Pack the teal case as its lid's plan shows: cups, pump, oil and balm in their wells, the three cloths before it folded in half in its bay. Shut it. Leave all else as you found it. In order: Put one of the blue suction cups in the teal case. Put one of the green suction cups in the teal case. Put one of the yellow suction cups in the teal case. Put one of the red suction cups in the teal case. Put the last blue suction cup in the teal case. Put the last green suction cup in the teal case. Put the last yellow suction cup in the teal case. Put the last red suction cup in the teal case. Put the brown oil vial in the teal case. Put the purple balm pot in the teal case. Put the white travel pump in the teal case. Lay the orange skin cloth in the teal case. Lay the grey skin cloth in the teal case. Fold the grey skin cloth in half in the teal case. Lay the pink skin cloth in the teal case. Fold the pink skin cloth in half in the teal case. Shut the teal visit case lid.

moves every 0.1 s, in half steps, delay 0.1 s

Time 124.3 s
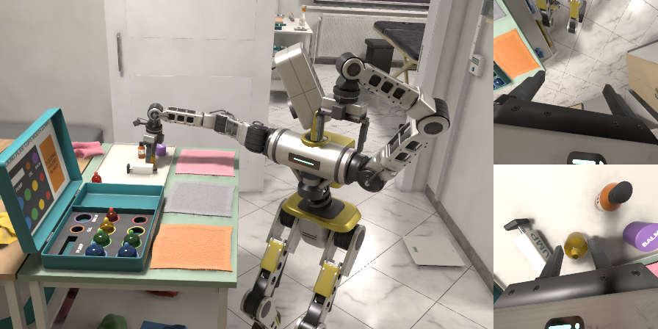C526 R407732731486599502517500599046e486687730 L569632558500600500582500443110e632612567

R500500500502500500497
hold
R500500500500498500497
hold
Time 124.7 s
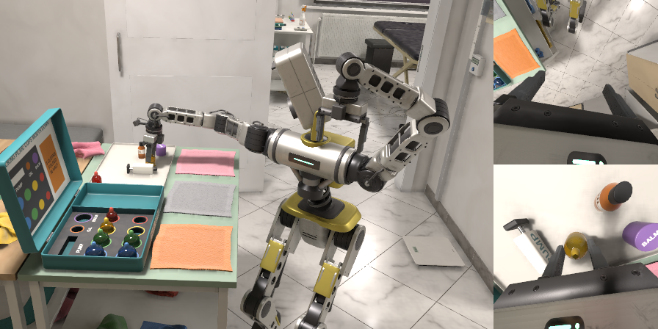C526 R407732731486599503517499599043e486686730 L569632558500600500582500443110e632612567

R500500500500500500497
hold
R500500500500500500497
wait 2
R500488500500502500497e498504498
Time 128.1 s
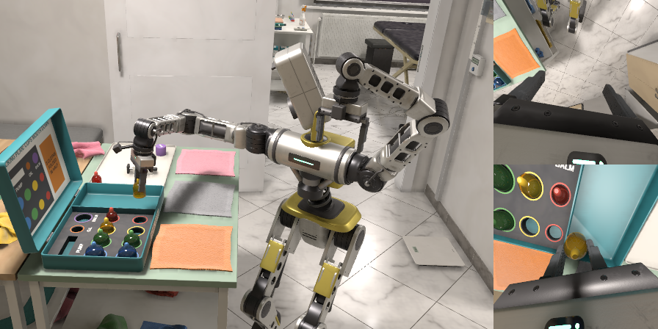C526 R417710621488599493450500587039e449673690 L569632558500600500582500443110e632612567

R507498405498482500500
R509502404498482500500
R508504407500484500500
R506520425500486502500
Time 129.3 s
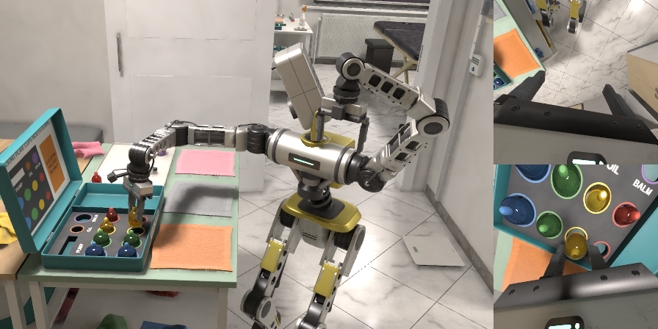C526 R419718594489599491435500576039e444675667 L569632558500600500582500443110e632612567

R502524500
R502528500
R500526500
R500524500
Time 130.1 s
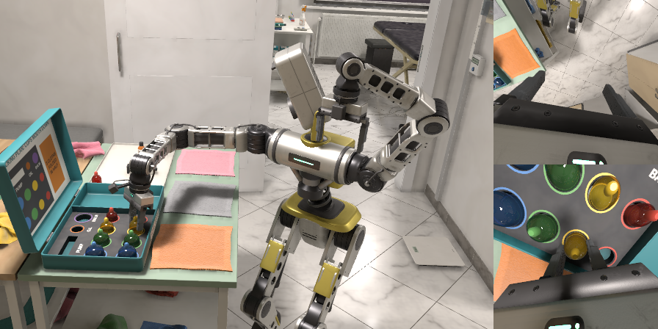C526 R419729593489599491435500576039e444678668 L569632558500600500582500443110e632612567

R500510500
R500504500
hold
hold
R500500500500500500506
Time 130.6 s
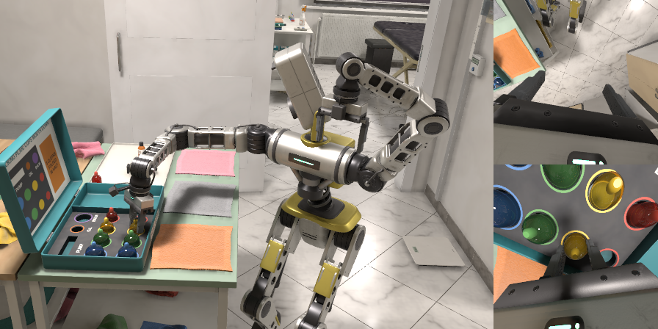C526 R419731593489599491435500576039e444678668 L569632558500600500582500443110e632612567

hold
hold
hold
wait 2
R500488500
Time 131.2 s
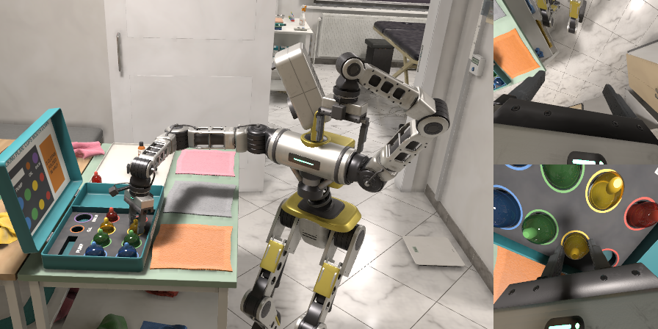C526 R419731593489599491435500576045e444678668 L569632558500600500582500443110e632612567

R500476500
R500462500
R500452500e498478496
R500448500
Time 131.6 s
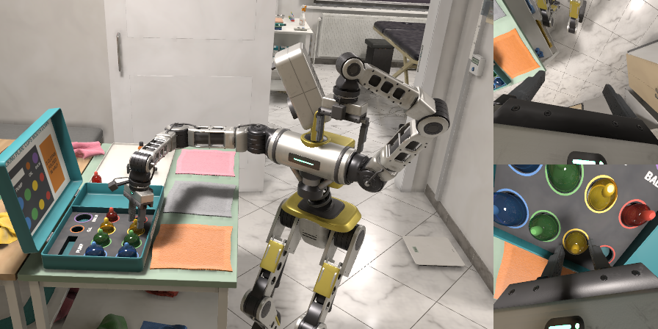C526 R419724594489599491435500576045e444677668 L569632558500600500582500443110e632612567

R498448502500500500506
R490454515500502500500
R478464535500506502500
R464480560498510504500
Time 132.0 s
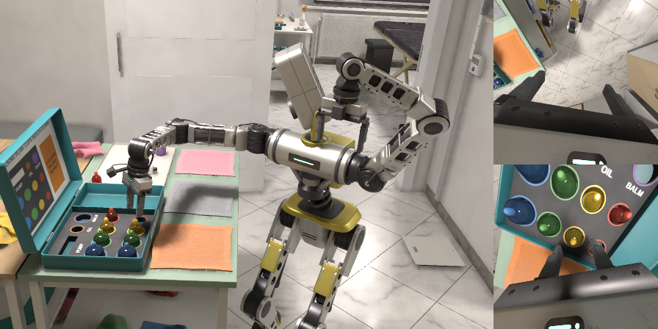C526 R418714596489599491436500577051e444673668 L569632558500600500582500443110e632612567

R454494578498514504500
R449500588498516504500
R447502588497516506500
R447500588497516506500
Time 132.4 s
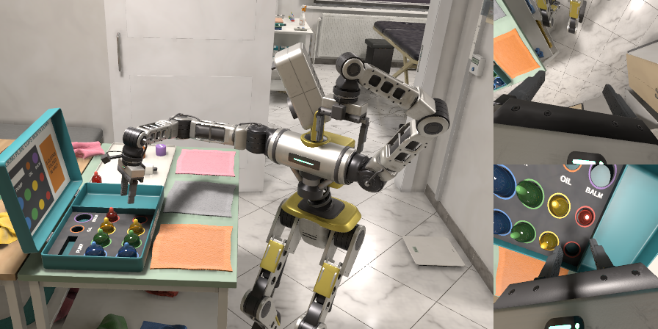C526 R408712613484598491445499583051e446673680 L569632558500600500582500443110e632612567

R450500590498514504500
R450500590498514504500
R449500588499516506500
R449500588499516506500
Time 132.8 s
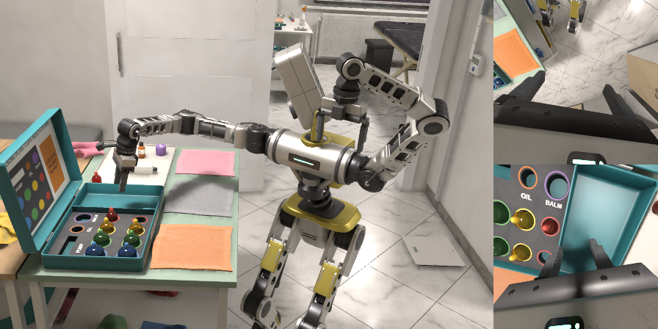C526 R397712633480597491455499589051e450673693 L569632558500600500582500443110e632612567

R449500588499516506500
R450500590497516506500
R449500588497516506500
R449500588498516504500
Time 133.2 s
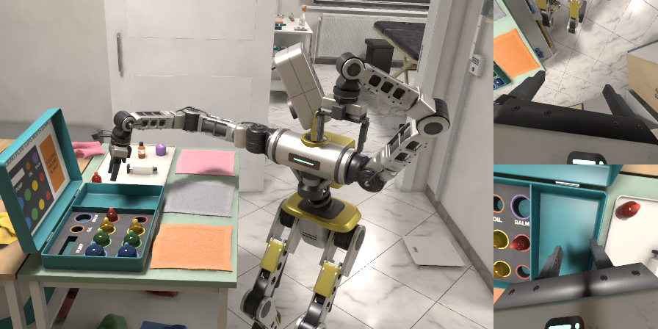C526 R384712655474596492467499595051e455673703 L569632558500600500582500443110e632612567

R449500584498514504500
R447504570499514506500
R445506552499512506500
R444508540498512504500
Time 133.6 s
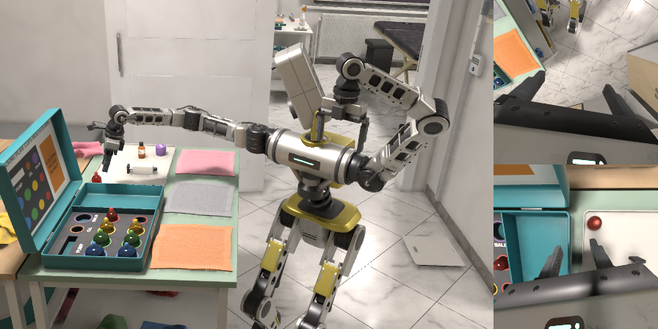C526 R374713669470595493476500597051e455673703 L569632558500600500582500443110e632612567

R446508538498512504500
R460512535500510504500
R475514529500506504500
R488510517
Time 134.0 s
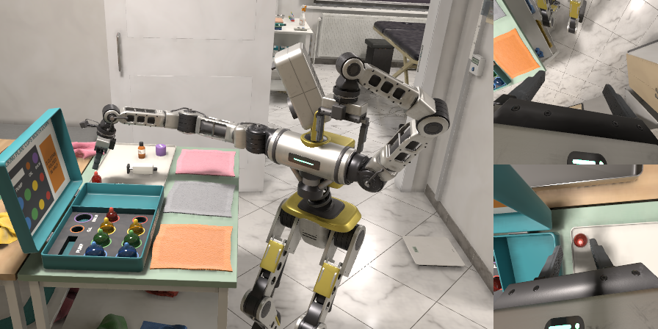C526 R364715678467594495484500599051e451674697 L569632558500600500582500443110e632612567

hold
hold
hold
hold
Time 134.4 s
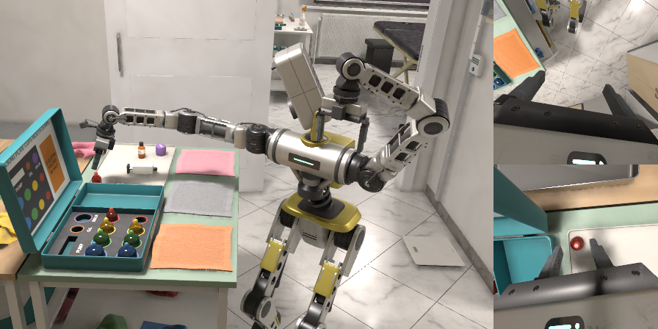C526 R363716678467594495484500599051e451674696 L569632558500600500582500443110e632612567

R500524498500502500500
R502550498
R502560498
R500554498
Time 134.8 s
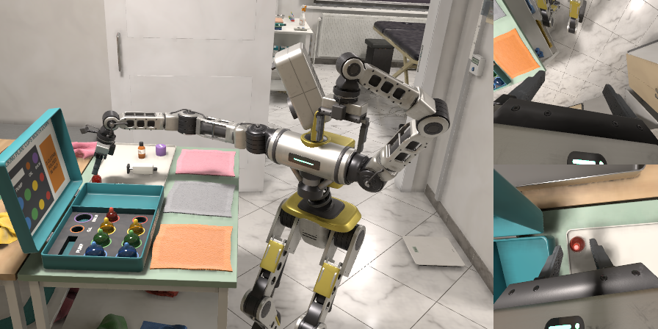C526 R363724678467594495485500599051e452675697 L569632558500600500582500443110e632612567

R500538500
R500522500
R500514500
R500512500
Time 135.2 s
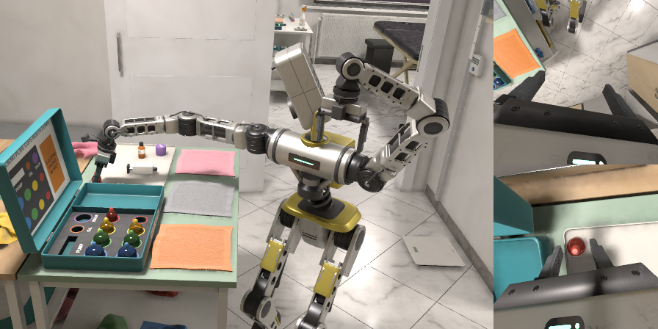C526 R363731678466594495485500599051e452676697 L569632558500600500582500443110e632612567

R500508500
hold
hold
R500500500498500500497
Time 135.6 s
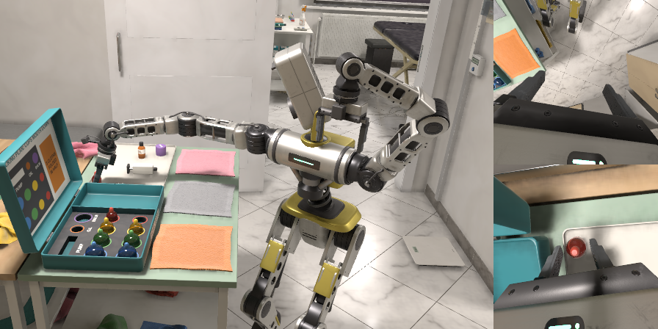C526 R363732678467594495485500599051e452676697 L569632558500600500582500443110e632612567

hold
R500500500500502500497
hold
R500498498500500500497
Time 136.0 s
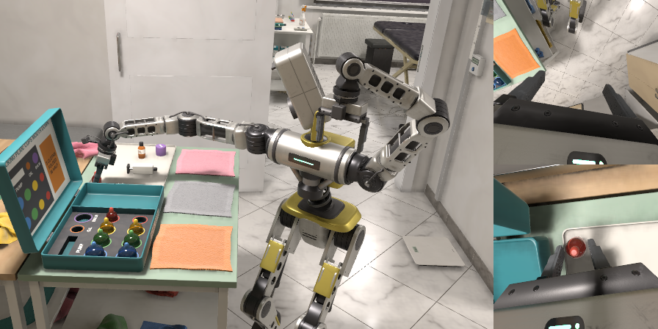C526 R363732678466594495486500599045e452676697 L569632558500600500582500443110e632612567

hold
R500500500500500500497
hold
R500500500500500500497
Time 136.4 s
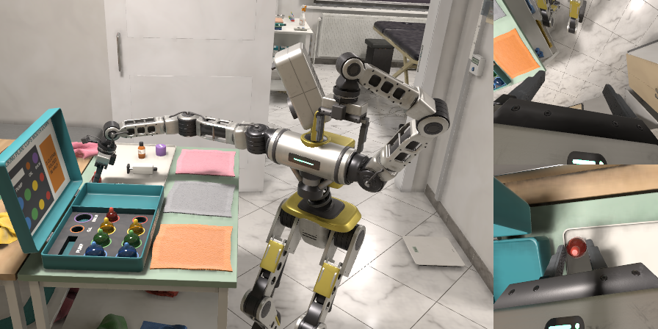C526 R363732678466594495486500599039e452676697 L569632558500600500582500443110e632612567

hold
R500500500500500500497
hold
R500500500500500500497
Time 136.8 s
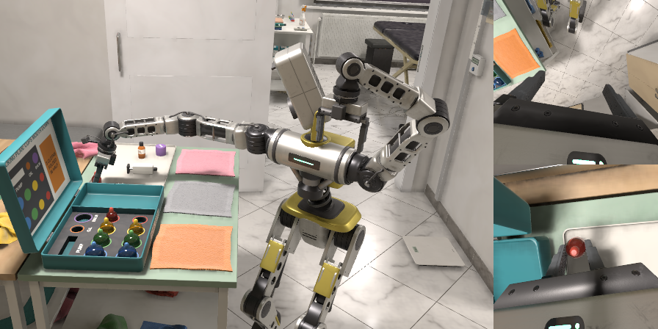C526 R363732678466594495486500599034e452676697 L569632558500600500582500443110e632612567

hold
R500500500500500500497
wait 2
R500488500
R500474500500498502500
R500456502
R500440502
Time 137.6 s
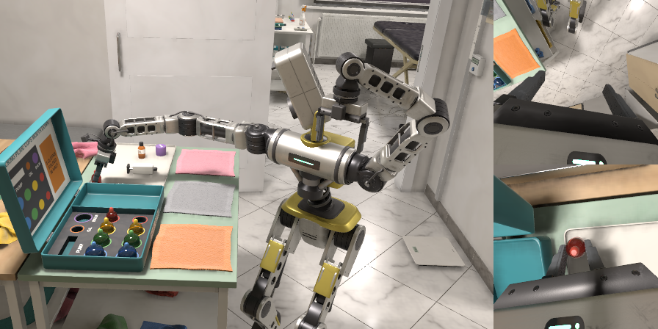C526 R363728678466594495485500599034e452675698 L569632558500600500582500443110e632612567

R500432500
R504434496
R518446484500494500500
R535460468500486500500
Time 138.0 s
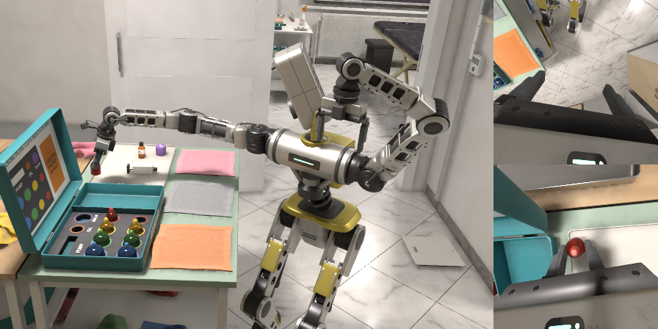C526 R364714677466594494484500599034e452674698 L569632558500600500582500443110e632612567

R549480448500476500500
R557494429500468500500
R562502423502464498500
R564504420500462498500
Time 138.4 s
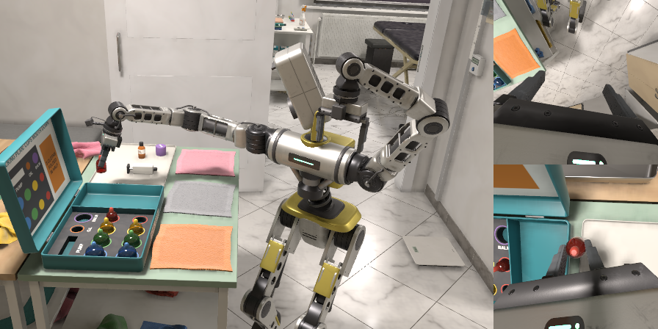C526 R375710665467594488465500594034e456673704 L569632558500600500582500443110e632612567

R564504420500462498500
R562502423500464500500
R562500421498464500500
R564502420498462498500
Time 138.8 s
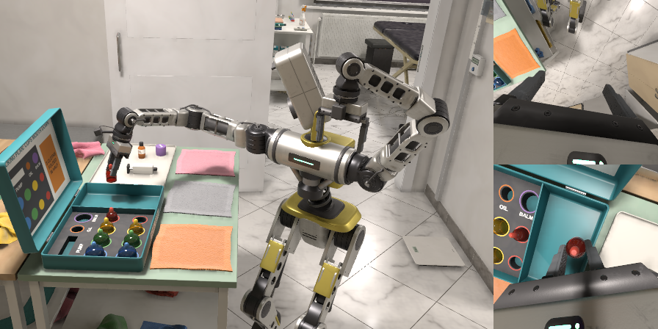C526 R387710650471594481444499583034e457673706 L569632558500600500582500443110e632612567

R564502420500462498500
R562502423500464500500
R562500423500464500500
R564500422500462498500
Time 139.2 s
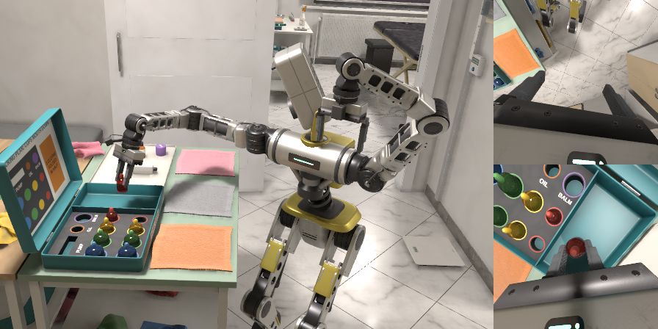C526 R403710631478594473421499561034e455673703 L569632558500600500582500443110e632612567

R564502422500462498500
R560506427500466500500
R550520442500474500500
R534534460498484500500
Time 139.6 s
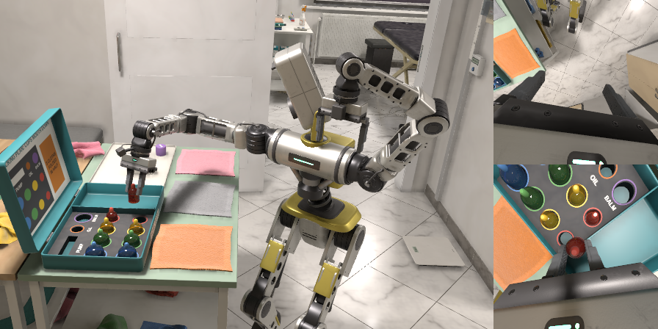C526 R416711614487594469407499538034e451675696 L569632558500600500582500443110e632612567

R518536478
R505528493
R500514500500500500500
hold
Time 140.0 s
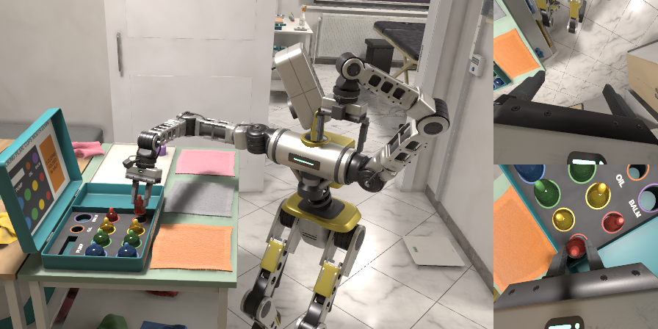C526 R419718610488594467406500533034e451676695 L569632558500600500582500443110e632612567

hold
hold
R498514502500500498500
R496526502
R498528500
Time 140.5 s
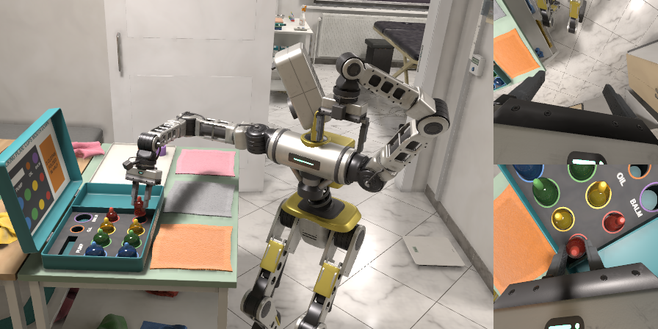C526 R419720611489594467406500533034e451676696 L569632558500600500582500443110e632612567

R500526500
R500524500
R500524500
R500524500
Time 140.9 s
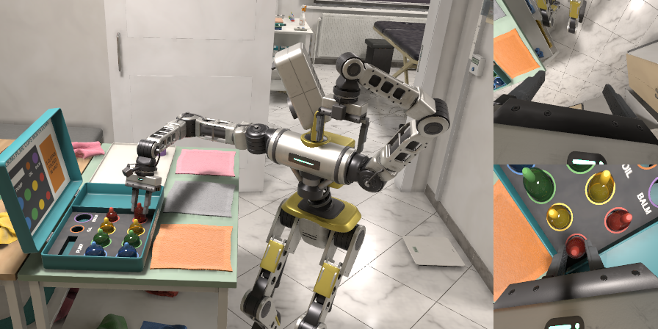C526 R419725610489594467406500533034e451677696 L569632558500600500582500443110e632612567

R500524500
R500518500
R500510500
R500504500
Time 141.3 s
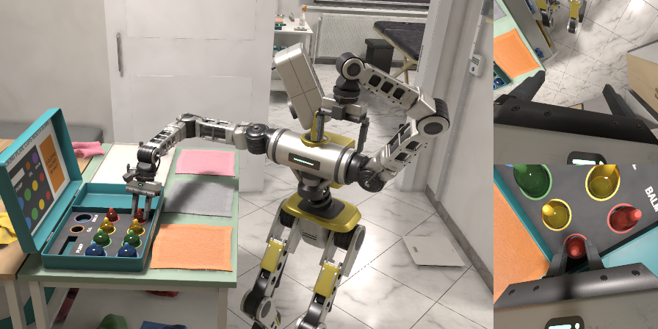C526 R419731611489594467406500533034e451677696 L569632558500600500582500443110e632612567

hold
hold
R500502500502500500506
hold
hold
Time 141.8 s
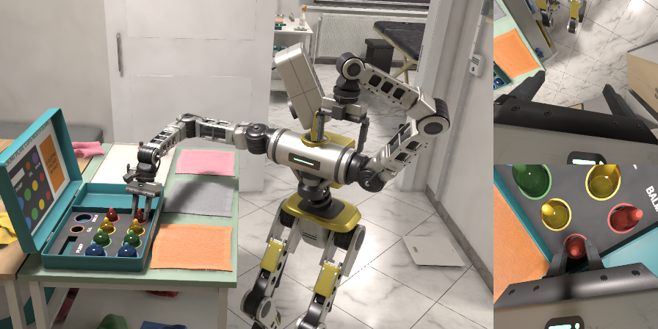C526 R419731611489594468406500533040e451677695 L569632558500600500582500443110e632612567

hold
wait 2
R500488500
R500474500
R500462500
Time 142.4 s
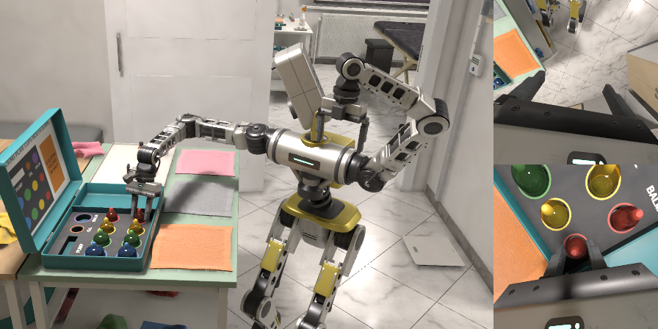C526 R419729610489594468406500533040e451677696 L569632558500600500582500443110e632612567

R500454500
R500448500
R500448504500502500506
R496452519500510500500
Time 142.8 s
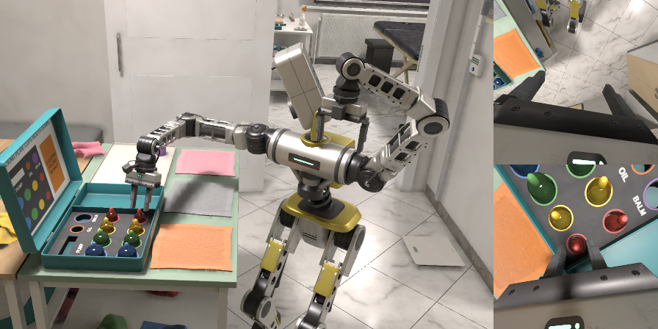C526 R419719611489594468406500533041e451676695 L569632558500600500582500443110e632612567

R492462539500518500500
R487478566498524500500
R482494589498528502500
R481500599500532502500
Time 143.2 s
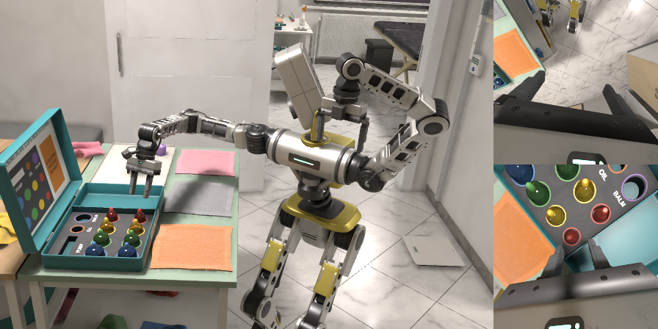C526 R417712622484594469412500547046e456673705 L569632558500600500582500443110e632612567

R481500599500532502500
R481502597498530502500e551486559
R481502599498530500500
R481500599500532500500
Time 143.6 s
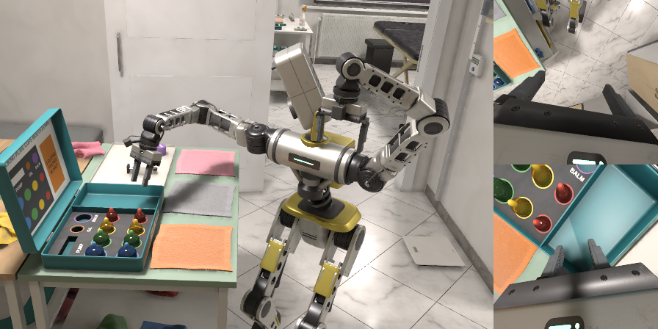C526 R413712643475593473425499566046e468669719 L569632558500600500582500443110e632612567

R481500599500532502500
R481500599500530502500
R481500599500530502500
R481500599500532502500
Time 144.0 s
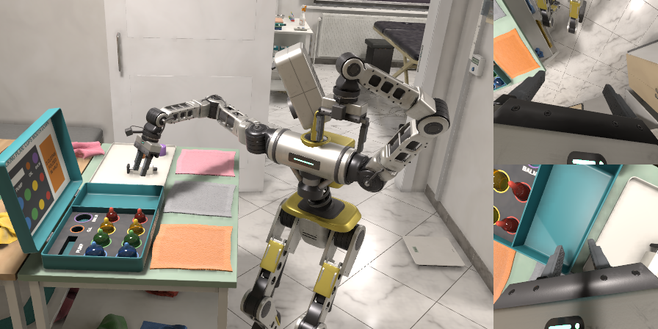C526 R409712662470593479441499580046e476666725 L569632558500600500582500443110e632612567

R481500599500532502500e541498524
R481500599498532502500e536504520
R481502599498532502500
R483500600500530502500
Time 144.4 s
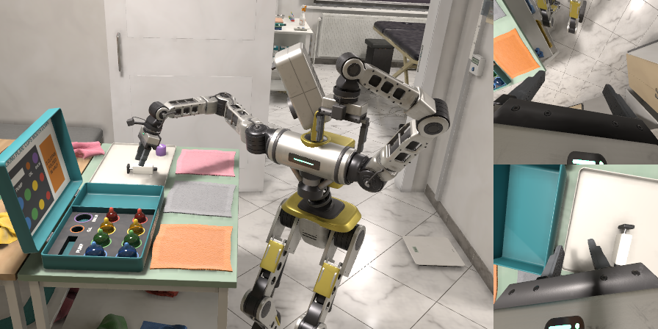C526 R404712687463592487465499594046e487665731 L569632558500600500582500443110e632612567

R483500600500530502500
R483500599500532502500
R483500599500532502500
R483500599500532502500e506504503
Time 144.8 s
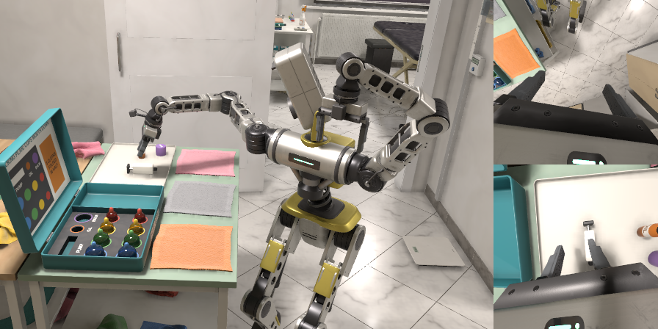C526 R400712709460592496487499599046e491664733 L569632558500600500582500443110e632612567

R483500600500532502500
R483500600500530502500
R483500599500530502500
R483500599500532502500
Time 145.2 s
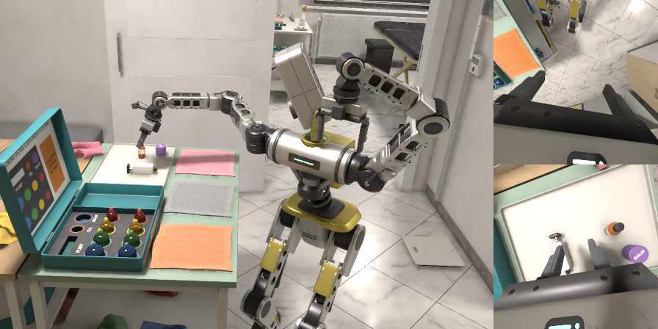C526 R397712731459591505511500599046e491665733 L569632558500600500582500443110e632612567

R482502595500530502500
R488508572500524502500
R493514543500518502500
R496510519500510502500
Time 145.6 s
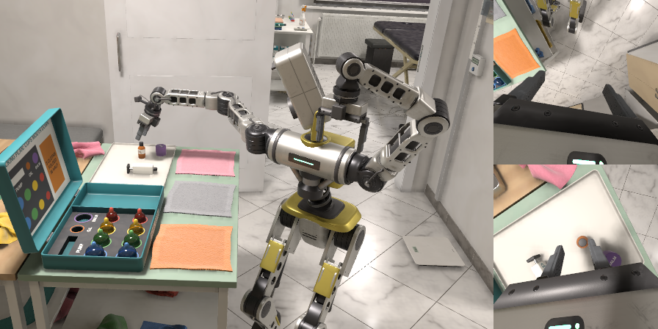C526 R394714748460591512531501595046e487665731 L569632558500600500582500443110e632612567

R499502506500504500500
hold
hold
hold
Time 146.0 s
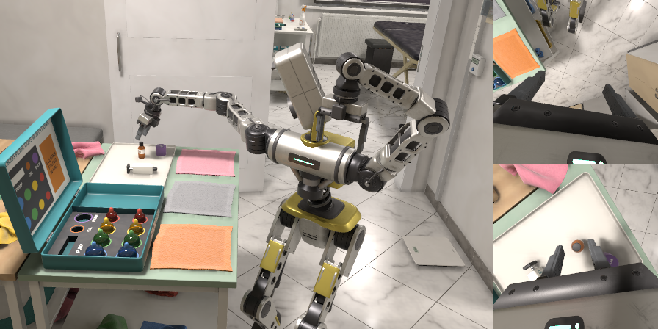C526 R393714750460591514534501594046e487666731 L569632558500600500582500443110e632612567

hold
R500528498e500516502
R498554498502500500500
R496564498
R500558500
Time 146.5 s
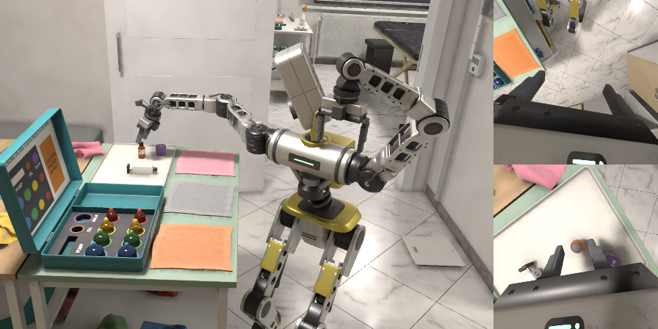C526 R393722750460591514534500594046e486669731 L569632558500600500582500443110e632612567

R500540500
R500522500
R500514500
R500512500
